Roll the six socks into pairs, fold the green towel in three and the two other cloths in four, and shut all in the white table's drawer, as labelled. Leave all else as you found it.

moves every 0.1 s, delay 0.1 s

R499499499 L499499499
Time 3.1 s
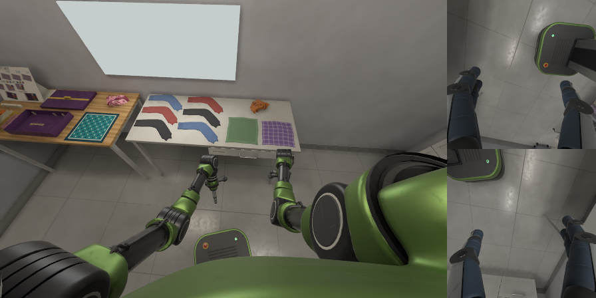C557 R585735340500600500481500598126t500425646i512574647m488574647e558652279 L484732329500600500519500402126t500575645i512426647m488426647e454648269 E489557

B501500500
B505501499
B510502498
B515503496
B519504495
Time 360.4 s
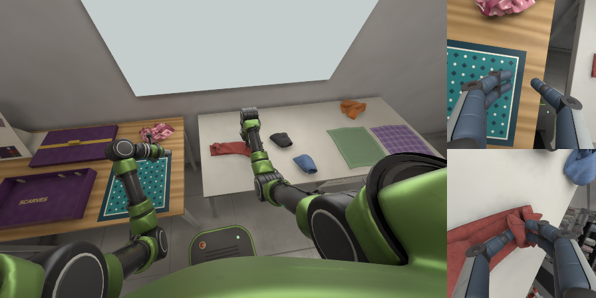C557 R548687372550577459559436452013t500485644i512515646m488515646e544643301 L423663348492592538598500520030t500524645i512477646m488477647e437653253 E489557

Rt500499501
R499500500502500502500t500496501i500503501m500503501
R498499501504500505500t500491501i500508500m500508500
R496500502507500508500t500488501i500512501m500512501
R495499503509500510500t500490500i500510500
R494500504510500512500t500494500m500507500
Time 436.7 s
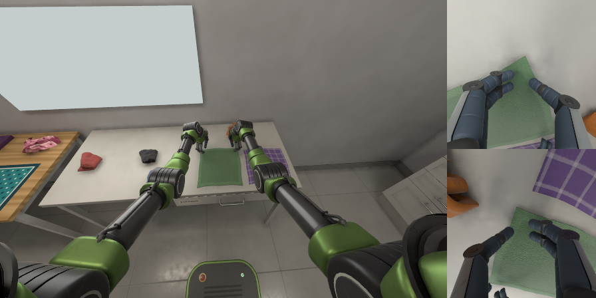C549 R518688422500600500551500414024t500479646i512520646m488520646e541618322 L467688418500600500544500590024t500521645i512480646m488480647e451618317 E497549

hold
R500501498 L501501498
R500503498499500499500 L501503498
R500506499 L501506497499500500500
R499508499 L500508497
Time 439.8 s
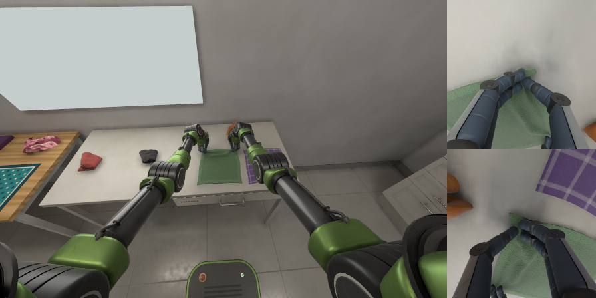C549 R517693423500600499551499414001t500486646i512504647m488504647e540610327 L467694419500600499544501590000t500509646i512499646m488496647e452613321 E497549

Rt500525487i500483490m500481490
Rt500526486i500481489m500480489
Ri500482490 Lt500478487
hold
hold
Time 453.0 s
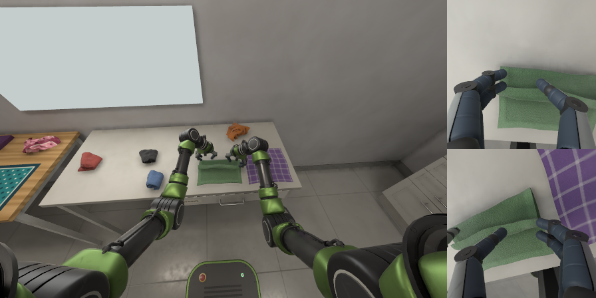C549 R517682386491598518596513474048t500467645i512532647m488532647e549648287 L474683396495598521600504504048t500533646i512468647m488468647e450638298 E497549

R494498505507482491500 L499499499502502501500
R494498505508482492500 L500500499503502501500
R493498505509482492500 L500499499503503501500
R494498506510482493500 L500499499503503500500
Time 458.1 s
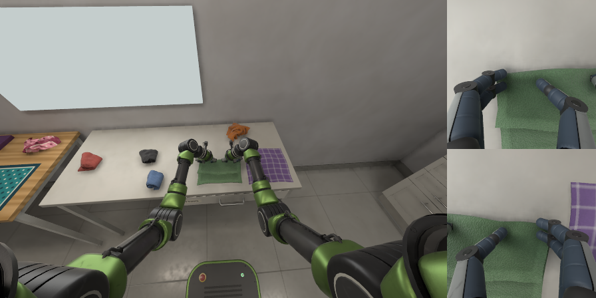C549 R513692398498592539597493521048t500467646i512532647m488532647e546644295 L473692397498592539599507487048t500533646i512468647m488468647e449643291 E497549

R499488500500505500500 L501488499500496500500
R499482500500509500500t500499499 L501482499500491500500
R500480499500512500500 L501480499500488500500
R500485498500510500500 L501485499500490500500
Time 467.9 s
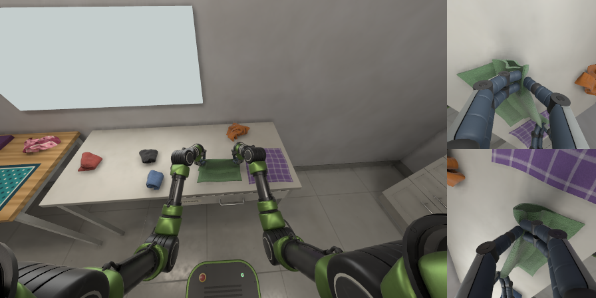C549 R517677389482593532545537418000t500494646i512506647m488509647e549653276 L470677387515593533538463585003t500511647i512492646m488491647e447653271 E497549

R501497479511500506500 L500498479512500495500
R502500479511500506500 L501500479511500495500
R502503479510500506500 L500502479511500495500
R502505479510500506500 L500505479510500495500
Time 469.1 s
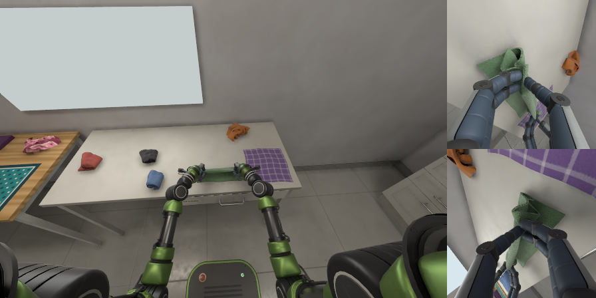C548 R518683372467574559536568436000t500494646i512506647m488508647e555658242 L471683369527574562530432567002t500511647i512492646m488491647e444658237 E497549

R501516489505500503500 L500516488505500498500
R501514491 L500513491504500498500
R501510494 L500510494
R500506496501500501500 L500506496
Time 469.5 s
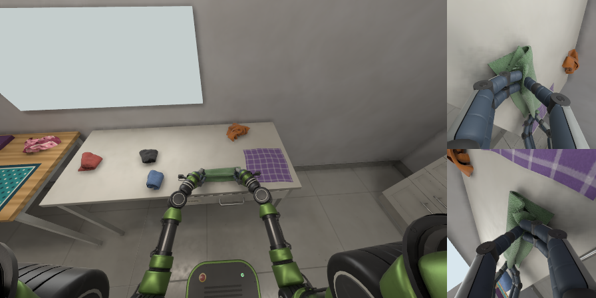C548 R518688369465570562534571439000t500494646i512506647m488508647e556657238 L471688366529570565528429564002t500511647i512492646m488491647e443657233 E497549

hold
hold
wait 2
R501500496 L499500498
R502500493 L499501496
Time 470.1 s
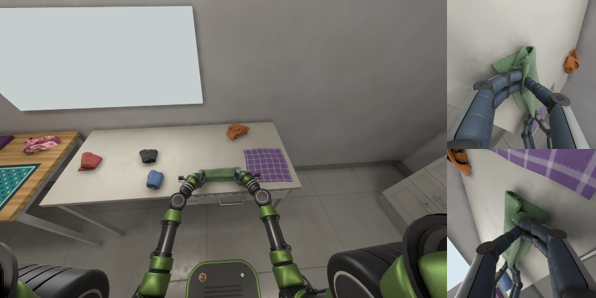C548 R518689368465570563533572439000t500494646i512506647m488508647e556657237 L471689366529570565528428564002t500511647i512493645m488491647e443657232 E497549

R502501491 L498501494
R502501491 L498501494
R502501493
hold
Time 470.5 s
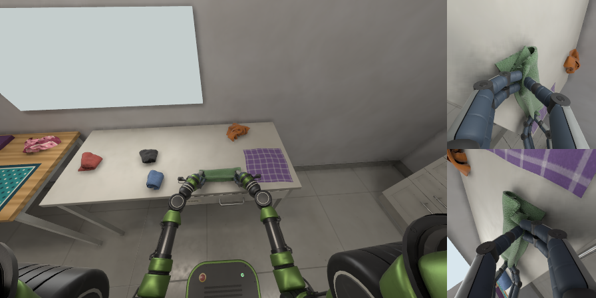C548 R518689366465570563533572439000t500494646i512506647m488508647e556657235 L470689365529570565528428564002t500511647i512493645m488491647e443657231 E497549

hold
hold
hold
R501499499499500499500 L500499498499500501500m500510496
R501499498498500498500t500506496i500496498m500496498 L500499498498500501500t500491495i500503499m500505498
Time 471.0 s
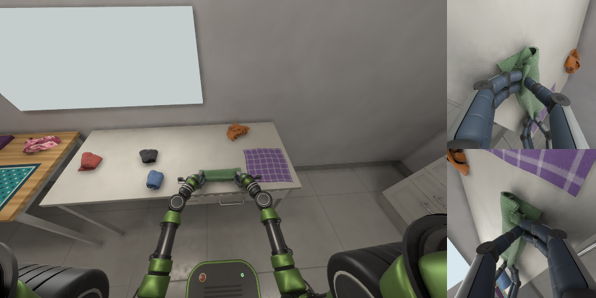C548 R519690365465570563533572439000t500494646i512506647m488508647e556657234 L470690364529570565528428564002t500512647i512493645m488491647e443657231 E497549

R500499498497500498500t500494498i500507499m500505499 L500499498497500502500t500502497i500493500m500495499
R500499498496500498500t500485499i500514500m500512500 L500499498496500502500t500509498i500487501m500489500
R500499499496500498500t500484499i500515500m500513500 L500499498496500502500t500510499i500486501m500488500
R500499499496500498500t500488501i500511501 L500499498496500501500t500510500
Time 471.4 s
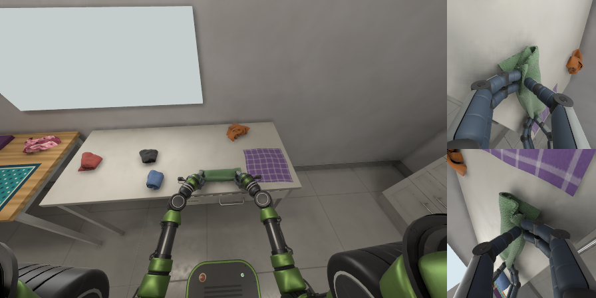C548 R519690365466572561535569437005t500489645i512511646m488512646e556657235 L470690364528572563529431566009t500514645i512488645m488487646e443657231 E497549

R500499499496500498500t500495500m500504500 L500499499496500502500t500504500i500496500m500496500
R500499498497500498500i500501500 L500499499496500502500i500499500
R500499498498500498500
hold
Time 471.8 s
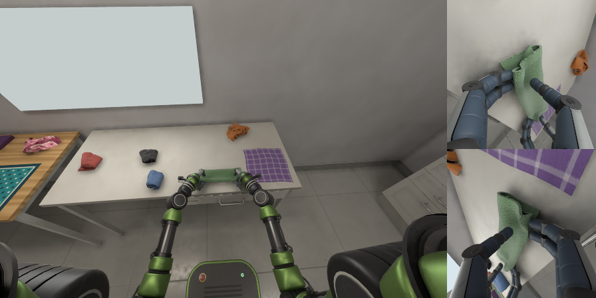C548 R519690365468576557536565434026t500477645i512521647m488521646e556657236 L470690364526576559531435569027t500523645i512479646m488479646e443657232 E497549

hold
hold
hold
R500500499496500498500 L500499498497500501500
R500500497493500496500t500501500 L500500497493500503500
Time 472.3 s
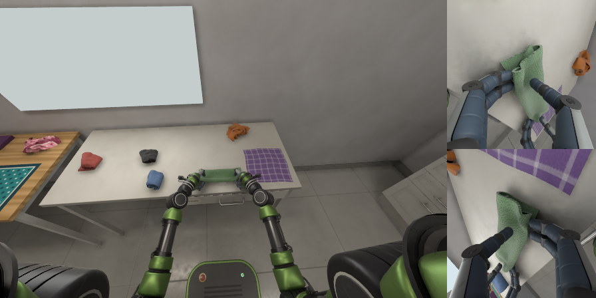C548 R519690365469576557537565433026t500477645i512521646m488521646e556657236 L470690363526577559531436570026t500522645i512479646m488479646e443657232 E497549

R501499495488500494500 L500499495488500505500
R501499493485500492500 L499500493484500507500
R502499492483500491500 L499499491482500508500
R502499490483500490500 L499499490482500508500
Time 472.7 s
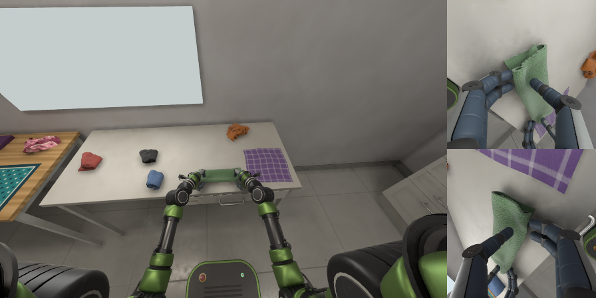C548 R519690363473584548541555427025t500478645i512521646m488521646e556657239 L470690362523584550534445576026t500522645i512479646m488479646e443657235 E497549

R502498488482500490500 L499498488482500508500
R502497487483500490500 L499497487482500508500
R502493487485501492500 L499494487484500507500
R503491488488500493500 L499490488487500506500
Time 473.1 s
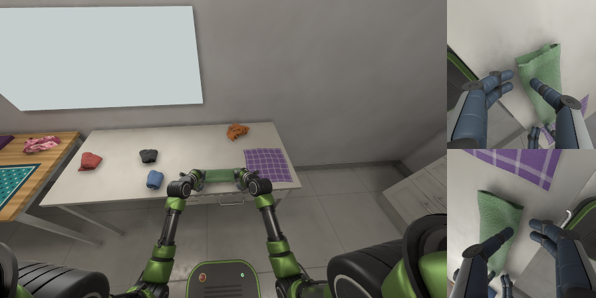C548 R520690359485595528546532417025t500478645i512521646m488521646e554658246 L469690357513595529539468586026t500522645i512479646m488479646e444658242 E497549

R503486491491500496500 L498486491491500504500
R503484494494500497500 L498484493494500503500
R503483496 L497483496
R503482498 L497483497
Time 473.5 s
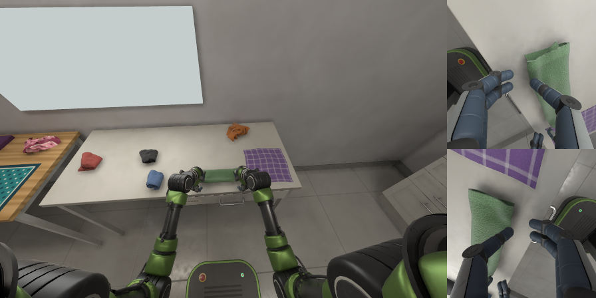C548 R521686356490598518547521414025t500478645i512521646m488521646e554658250 L469686355509598519540479589026t500522645i512479646m488479646e445658246 E497549

R503483499 L496482499
R504483501 L496482500
R505484502 L495483502
R506484504 L494484503
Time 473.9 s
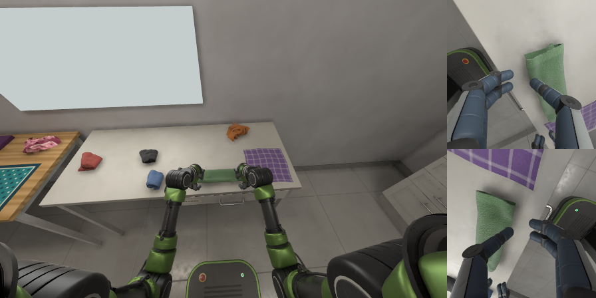C548 R522681356490598518547520414025t500478645i512521646m488521646e553658251 L468681354508598519540480589026t500522645i512479646m488479646e445658247 E497549

R506484505 L493485505
R507485507 L493486506
R507486508 L492486507
R508487509 L492487508
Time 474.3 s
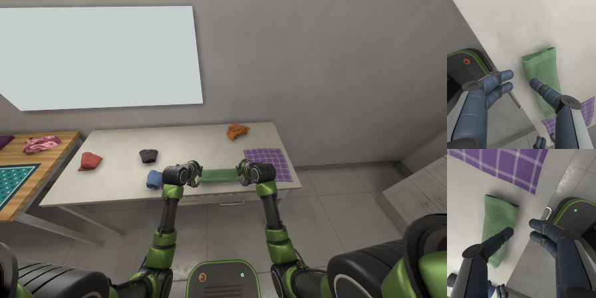C548 R524676358490598518547521414025t500478645i512521646m488521646e553657254 L466676356508598519540480589026t500522645i512479646m488479646e445657250 E497549

R506490508 L493490507
R504493505 L495492506
R502496502
hold
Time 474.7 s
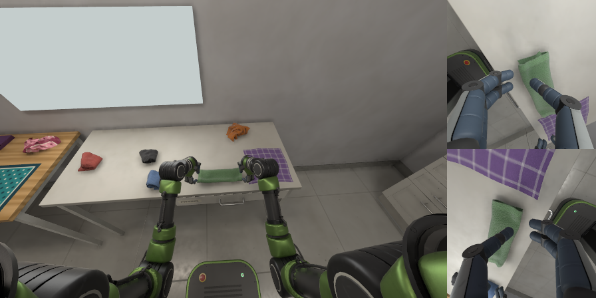C549 R526672360490598518547520414025t500478645i512521646m488521646e552657258 L463672359508598519540480589026t500522645i512479646m488479646e445657254 E497549

hold
hold
hold
B501494500
B501483500
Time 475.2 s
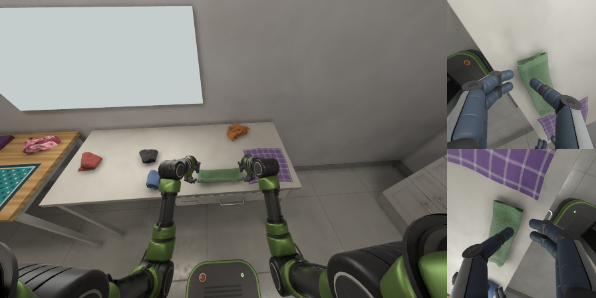C548 R526672361490598518547520414025t500478645i512521646m488521646e552657258 L463672359508598519540480589026t500522645i512479646m488479646e445657254 E497549

B502470501
R505500500 B504458501
B505448501
B505440501
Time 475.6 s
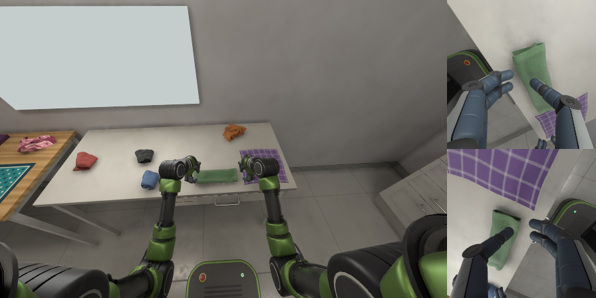C548 R528672361490598518547520414025t500478645i512521646m488521646e554657258 L464672359509598519540479589026t500522645i512479646m488479646e447657255 E497549

B506435502
B507432502
B506432502
B505434501
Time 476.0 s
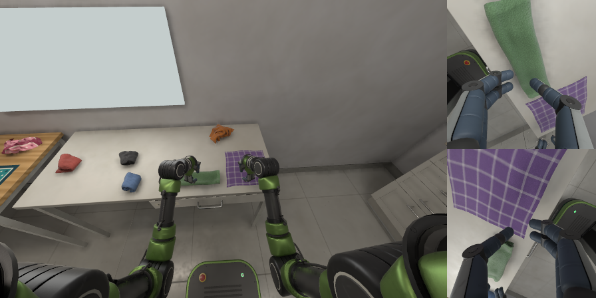C548 R526672361490598518547520414025t500478645i512521646m488521646e553657258 L463672359508598519540480589026t500522645i512479646m488479646e445657255 E497549

B505439501
B505446501
B504455501
B503465501
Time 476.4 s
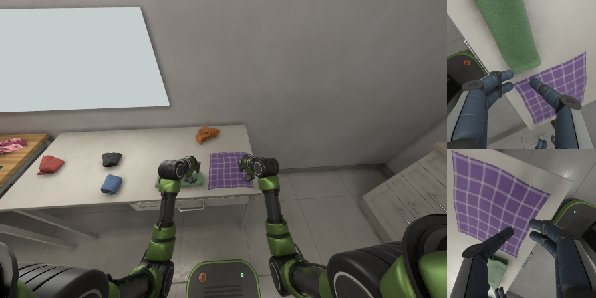C548 R526672361490598518547521414025t500478645i512521646m488521646e553657258 L462672359508598519540480589026t500522645i512479646m488479646e446657255 E497549

B502478501
B501490500
R497499499500500499500
hold
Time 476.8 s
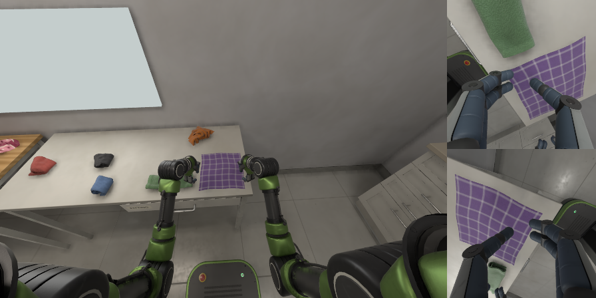C549 R525672361490598518547521414025t500478645i512521646m488521646e551657258 L462672359508598519540480589026t500522645i512479646m488479646e444657254 E497549

hold
hold
hold
hold
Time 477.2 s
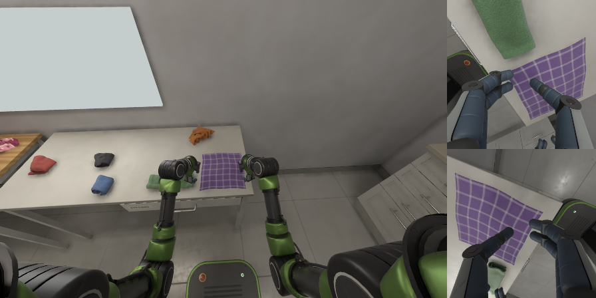C548 R527672361491598518547520414025t500478645i512521646m488521646e553657258 L463672359508598519540480589026t500522645i512479646m488479646e446657254 E497549

hold
hold
hold
hold
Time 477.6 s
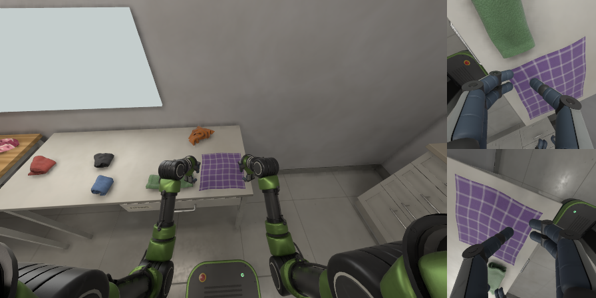C548 R526672361490598518547520414025t500478645i512521646m488521646e552657258 L463672359508598519540480589026t500522645i512479646m488479646e445657254 E497549

R499499508499500499500t500499500i500501500m500501500 L502499508499500501500t500501500i500499500m500499500
R498500518498500499500 L504500518498501501500
R497501531496499498500 L507501531496501502500
R496503540496499498500i500501500 L508503540495502502500
